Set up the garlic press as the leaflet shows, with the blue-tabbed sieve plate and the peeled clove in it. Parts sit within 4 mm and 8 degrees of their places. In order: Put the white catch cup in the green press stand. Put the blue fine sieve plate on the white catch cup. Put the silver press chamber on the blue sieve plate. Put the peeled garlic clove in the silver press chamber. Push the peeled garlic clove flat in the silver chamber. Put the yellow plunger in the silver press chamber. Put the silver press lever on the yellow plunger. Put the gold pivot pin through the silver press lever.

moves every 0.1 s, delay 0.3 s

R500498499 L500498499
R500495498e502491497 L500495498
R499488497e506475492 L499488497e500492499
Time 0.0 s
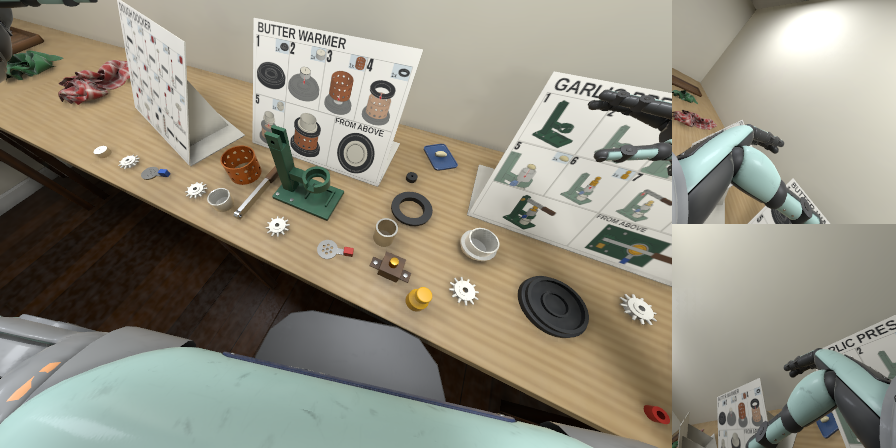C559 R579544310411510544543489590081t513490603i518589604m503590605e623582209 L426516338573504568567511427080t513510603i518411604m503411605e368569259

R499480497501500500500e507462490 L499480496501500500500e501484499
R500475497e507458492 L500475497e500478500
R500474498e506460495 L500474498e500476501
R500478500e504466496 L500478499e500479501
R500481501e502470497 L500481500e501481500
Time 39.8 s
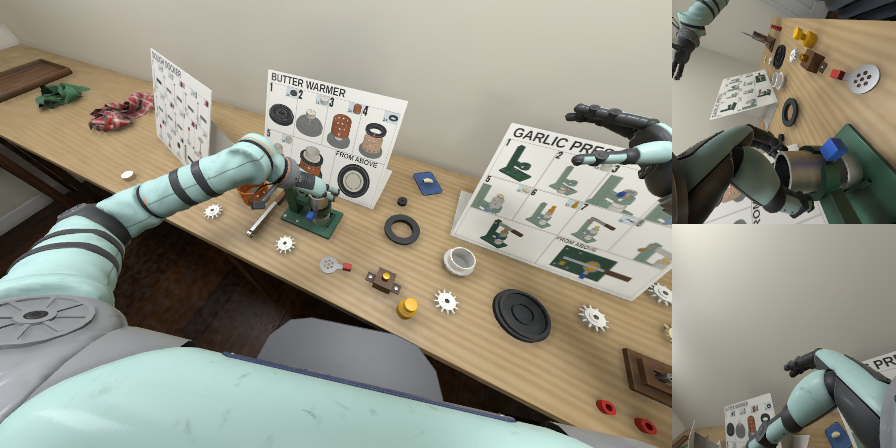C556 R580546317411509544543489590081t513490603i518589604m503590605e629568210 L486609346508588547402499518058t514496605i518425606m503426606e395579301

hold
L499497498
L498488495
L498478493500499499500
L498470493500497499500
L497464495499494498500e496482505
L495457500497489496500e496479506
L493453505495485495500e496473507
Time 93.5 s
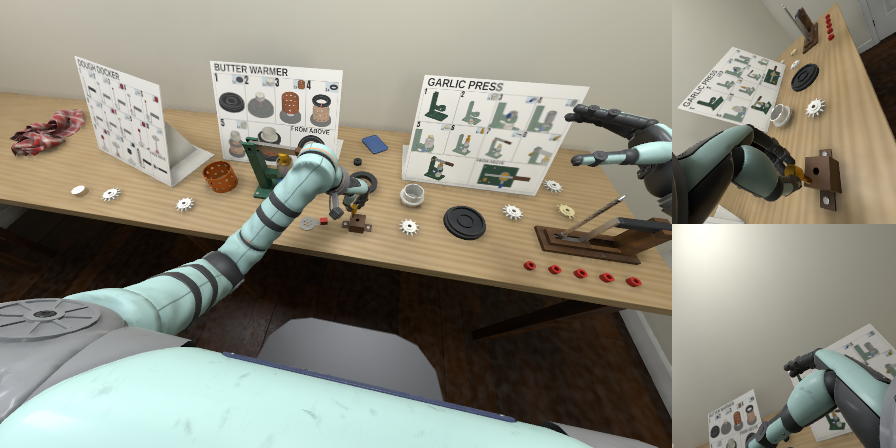C556 R580546317411509544543489590081t513490603i518589604m503590605e629569210 L508615343496600508414501450010t512473605i518449606m504451605e437609294

L477494503513511509500
L477493502513511509500i499511496
L478494502513510509500
L478494503512510509500e481497496
L477494503512510509500t502486496
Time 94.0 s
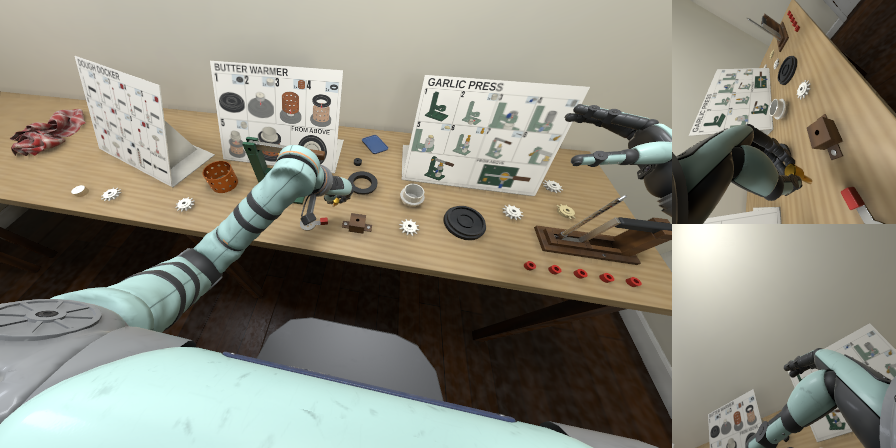C556 R580546317411509544543489590081t513490603i518589604m503590605e629569210 L496612346485592535405497468010t513473605i518449606m504451605e426607295

L477494503512510510500
L477495503512510510500
L477495504512510510500
L477494504512510510500
L477494503512510510500
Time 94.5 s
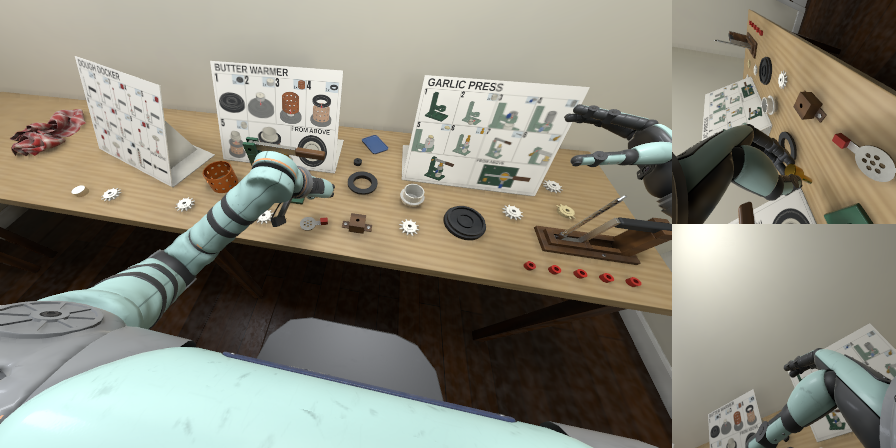C556 R580546317411509544543489590081t513490603i518589604m503590605e629569210 L484609348479578559402485485010t513473605i518449606m504452605e414604293

L477494503511511510500
L477494503511511510500
L476495504512510510500e477491487
L476495504512510511500e478490486
L477494504511510511500
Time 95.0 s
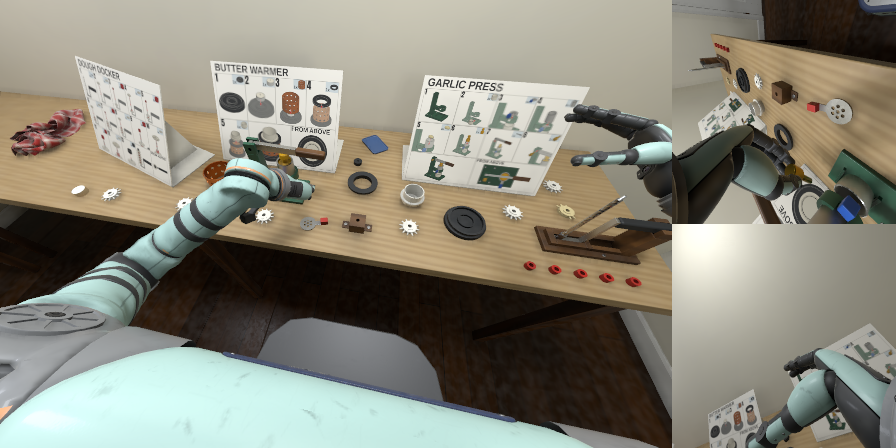C556 R580546317411509544543489590081t513490603i518589604m503590605e629569210 L471606351480558579405468500010t513473605i518449606m504452605e400599289

L477494503511510511500
L476495503511510511500
L476495504511510511500
L477495504510510511500
L477494504510510512500
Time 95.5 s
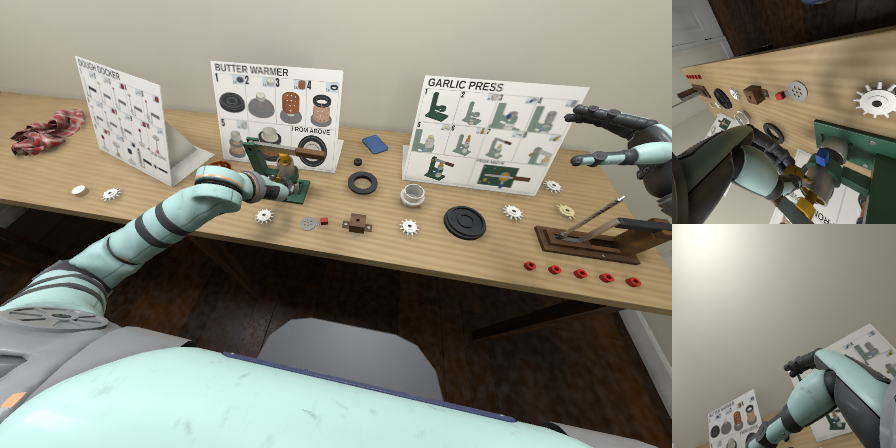C556 R580546317411509544543489590081t513490603i518589604m503590605e629569210 L459602354488535593415447509010t513473605i518449606m504452605e387591282

L476494504511511512500e482477486
L476494504510511512500e482476485
L476494505510510512500
L477494505510510511500
L480494505509509511500
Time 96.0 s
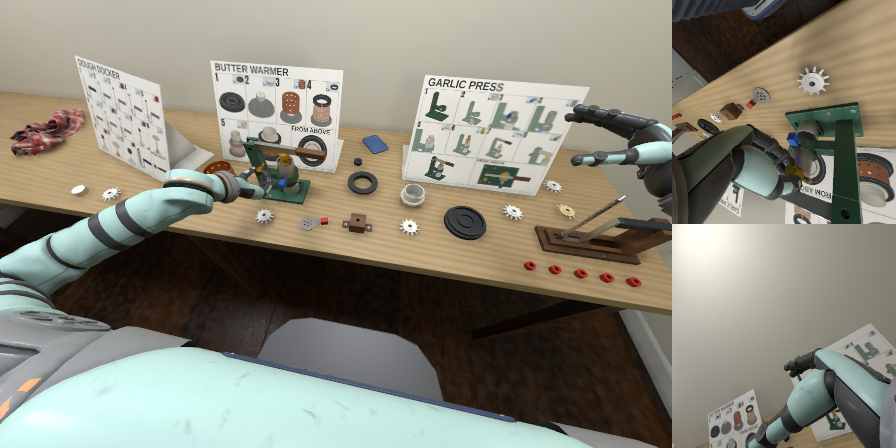C556 R581546317411510544543489590081t513490603i518589604m503590605e629569210 L446599357503514599432428512010t513473605i518449606m504452605e375579274

L483495505507507509500
L490496507504504506500
L496497509502502503500
L498498506
hold
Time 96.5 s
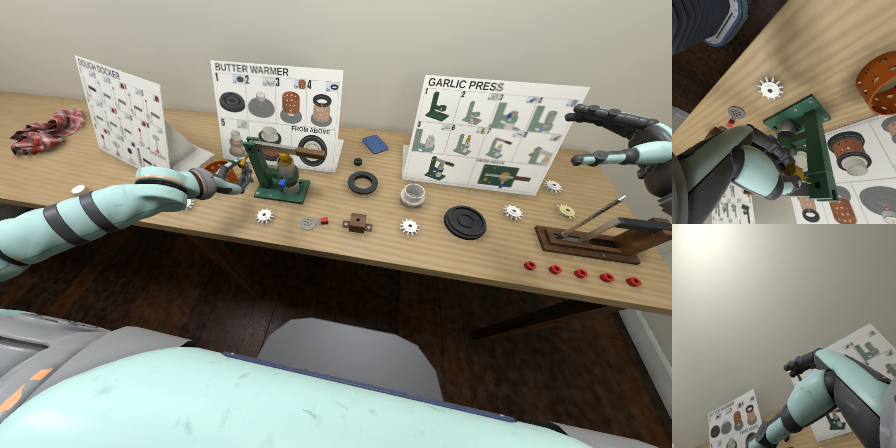C556 R581546317411510544543489590081t513490603i518589604m503590605e629569211 L436597361518501598449414510010t513473605i518449606m504452605e369564269

L500498499
L500498499
hold
hold
hold
hold
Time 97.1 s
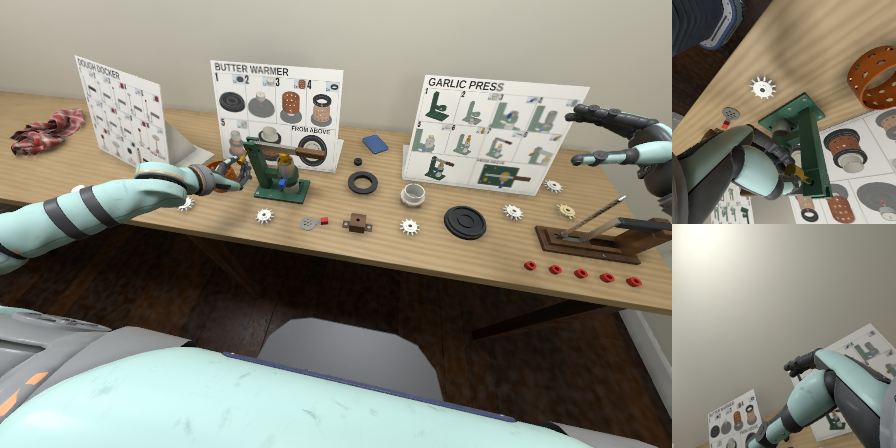C556 R581546317411510544543489590081t513490603i518589604m503590605e629569211 L436596363519500598451414509010t513473605i518449606m504452605e369562271

hold
L501499498t503485495i499512495
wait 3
L502497500498500500500
L503496501497499501500
L502497500498499501500
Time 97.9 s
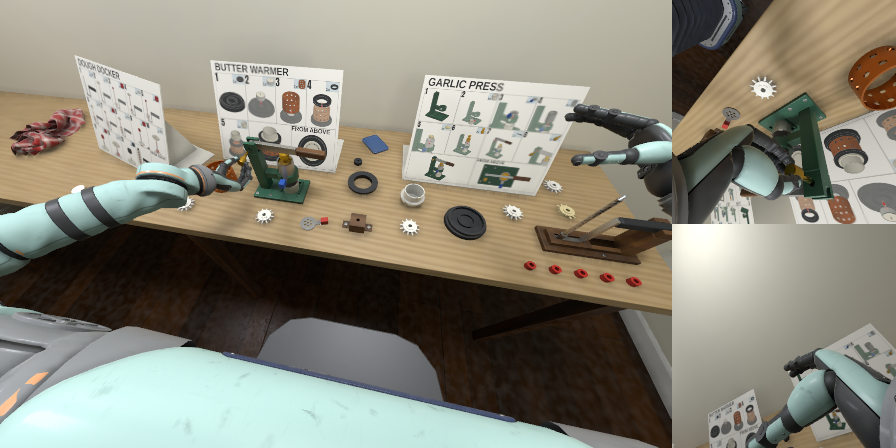C556 R581546317411510544543489590081t513490603i518589604m503590605e629569211 L436597363519500598451414509010t513473605i517449606m504452605e369563271

hold
hold
hold
L500498500
L500499502501501500500
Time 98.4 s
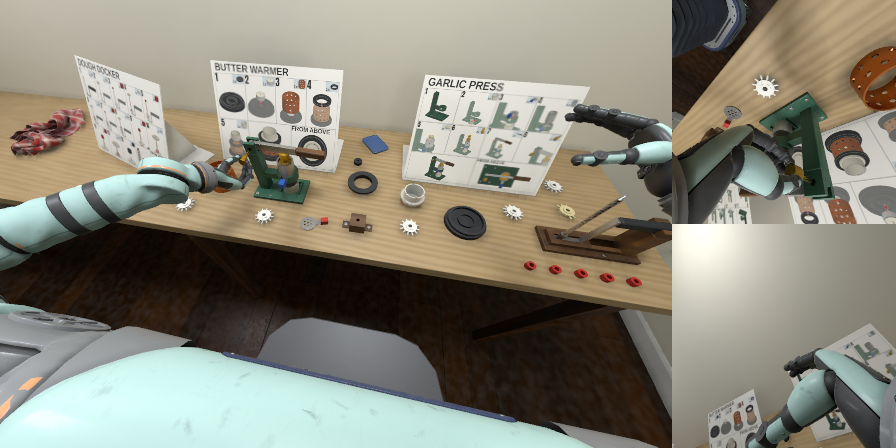C556 R581546317411510544543489590081t513490603i518589604m503590605e629569210 L437596364518503598451413512010t513473605i517449606m504452605e369562272

L500499503
L500498504501500499500
L501498504
L501498504
Lt501486495m500503499
L500498500
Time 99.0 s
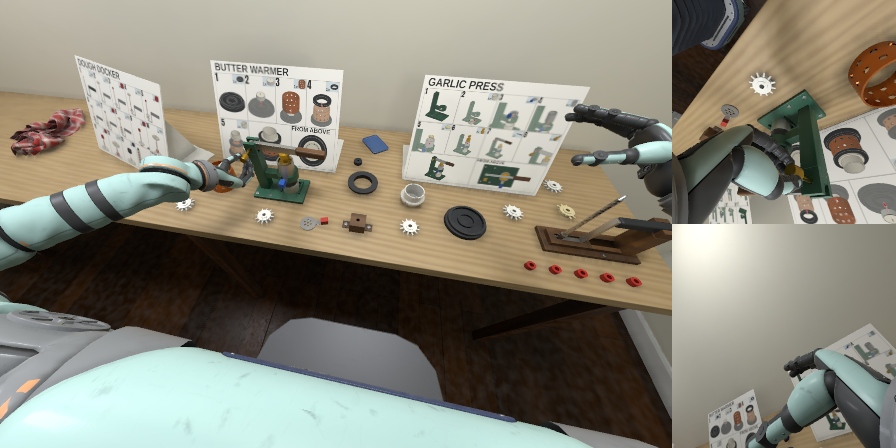C556 R581546317411510544543489590081t513490603i518589604m503590605e629569210 L437596366518502598451414511010t513473605i517449606m504452605e370562273

hold
hold
L500498501
L500498504
L501499505
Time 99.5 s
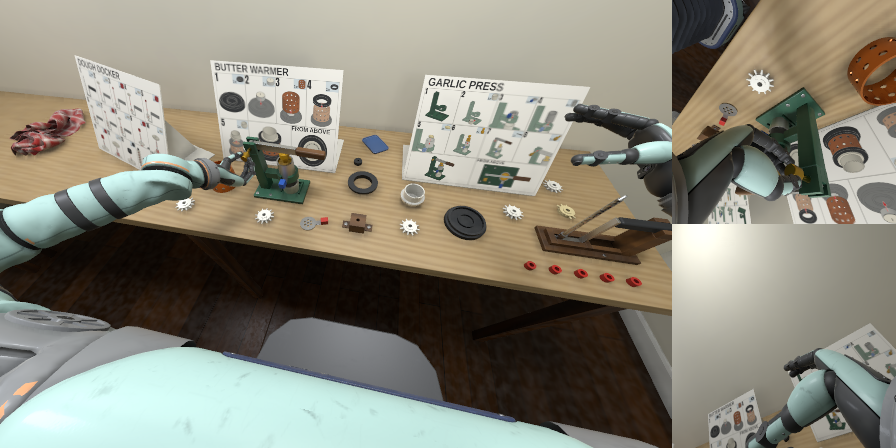C556 R581546317411510544543489590081t513490603i518589604m503590605e629569210 L437596367518502598451414511010t513473604i517449606m504452605e370563274

L502499506
L502498508
L502498508
L502499506
L501498504
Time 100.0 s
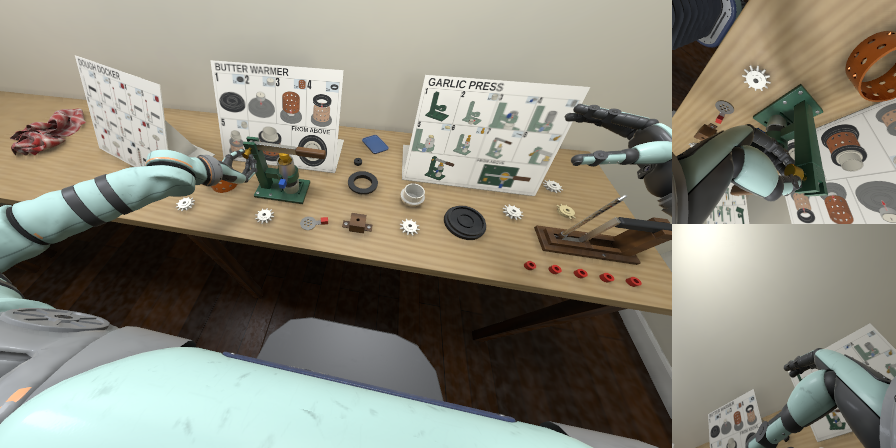C556 R581546317411510544543489590081t513490603i518589604m503590605e629569211 L438596370518502598451414511010t513473604i517449605m504452605e371564277

L500498502
hold
hold
hold
Lt502489497i500509497m500502499
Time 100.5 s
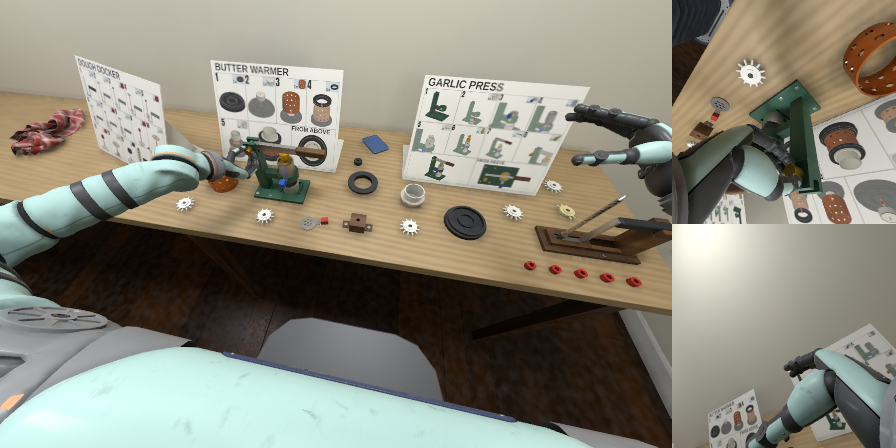C556 R581546317411510544543489590081t513490603i518589604m503590605e629569211 L439596373518502598451414511010t513473604i517449605m504452605e373565279

Lt501496499i500503499m500501500
Lt500501500i500499500m500499500
Lt500501500i499499500m500498500
Lt500502500i499498500m500498500
L500499499t500502500i500498500m500497500
Lt500506500i500494500m500493500
Lt500510500i500490499m500488500
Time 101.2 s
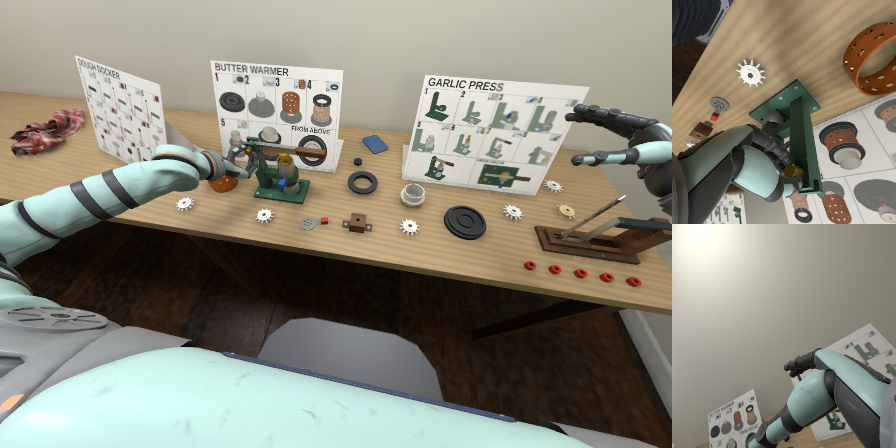C556 R581546317411510544543489590081t513490603i518589604m503590605e629569211 L439596373518502598451414511013t513475605i517447606m503450605e373565279

Lt500510500i500489500m500487500
hold
hold
Li500499500
hold
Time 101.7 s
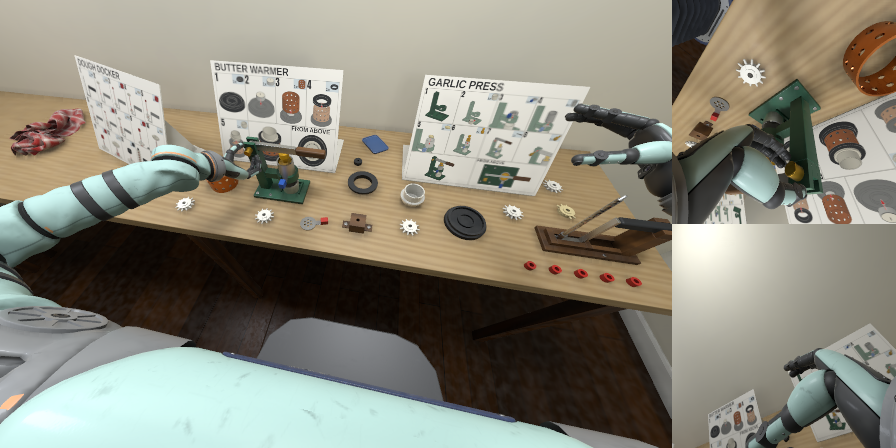C556 R580546317411510544543489590081t513490603i518589604m503590605e629569210 L439596373518502598451414511035t512485605i517436605m503437605e373565279

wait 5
L499498497
L498498489
L495498479
L491499473e490492478
L488501470e489492473
L486503470e490488473
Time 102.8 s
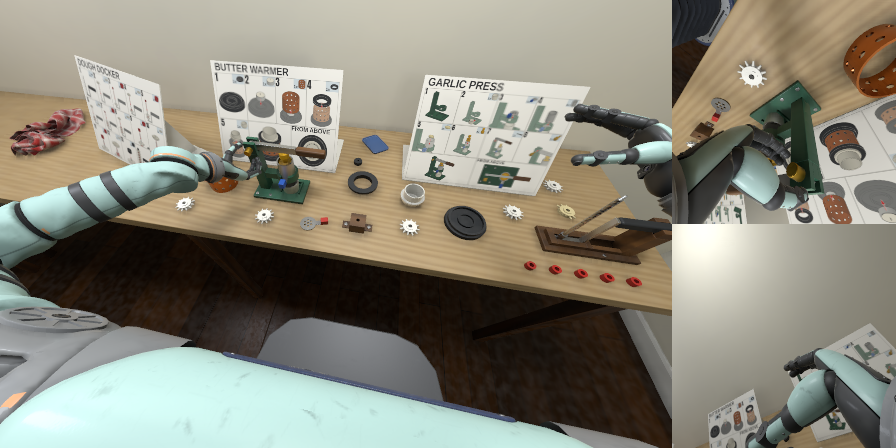C556 R581546317411510544543489590081t513490603i518589604m503590605e629569210 L438596371518502598451414511040t512487605i517434606m503434605e372564277

L485504472e492485475
L488503479e494490479
L492501486
L496500493
hold
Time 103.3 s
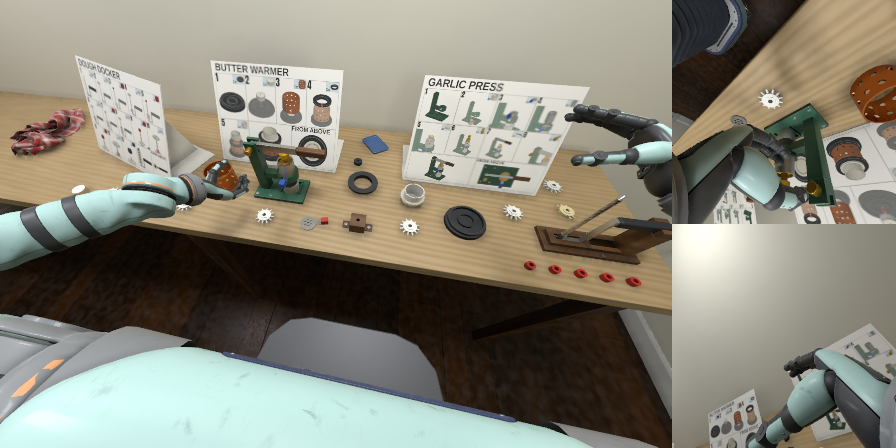C556 R581546317411509544543489590081t513490603i518589604m503590605e629569211 L432598356518502598451414511040t512487605i517434606m503434605e366558264

hold
hold
L499498499
hold
hold
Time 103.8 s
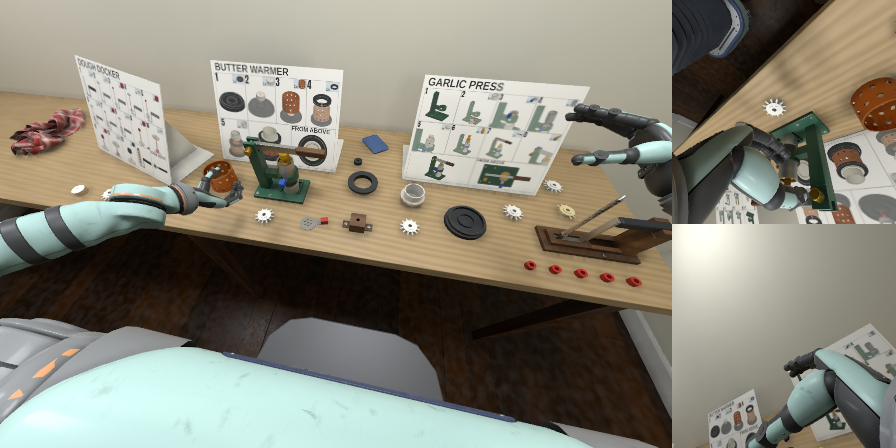C556 R581546317411510544543489590081t513490603i518589604m503590605e629568211 L430599352519502598451414511040t512487605i517434606m503434605e365556260

hold
hold
hold
hold
hold
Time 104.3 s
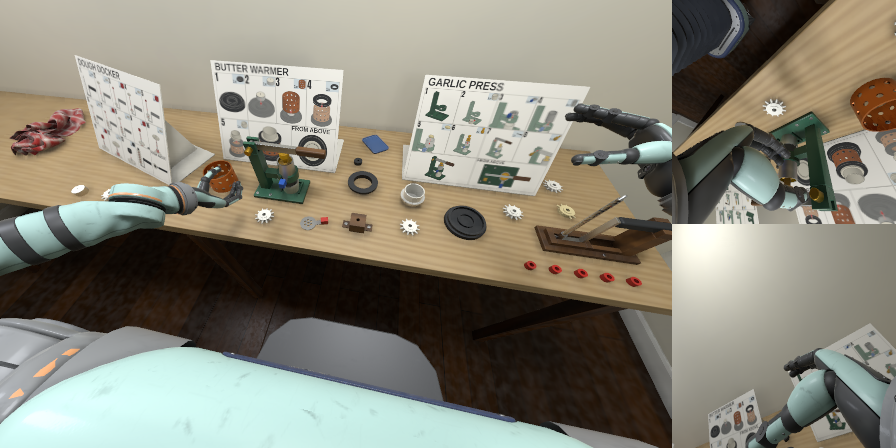C556 R581546317411510544543489590081t513490603i518589604m503590605e629568211 L429598352519502598451414511040t512487605i517434606m503434605e365556260

hold
hold
hold
hold
hold
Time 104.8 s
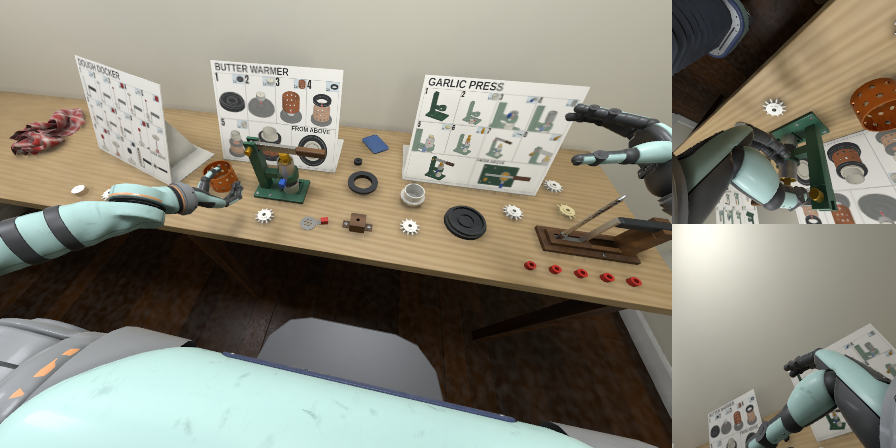C556 R581546317411510544543489590081t513490603i518589604m503590605e629568211 L429598352519502598451414511040t512487605i517434606m503434605e365556260

done
